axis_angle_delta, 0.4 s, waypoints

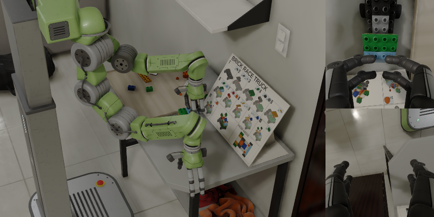R 312 -530 100, 0 0 -100, 14 99 0, 126, tips 18 -74 147, 18 74 147, -18 74 147, -18 -74 147. L 519 -147 75, -1 1 -100, 15 99 0, 16, tips 18 16 128, 18 -16 127, -18 -14 128, -18 13 128. Base. Camera -322 -1700 1439, 32 72 -61, 91 -41 0

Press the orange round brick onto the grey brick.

right position: -0.1 0.0 0.1; rotation: -0.98 -0.13 0.13 0.1
left position: 0.0 0.0 1.7; rotation: -0.32 -0.94 0.06 0.6; gripper: 2.6; thumb: 0.0 0.5 0.3; index: 0.0 -0.5 0.4; middle: 0.0 -0.7 0.3; ring: 0.0 0.8 0.3
base: 0.0 0.0 0.0
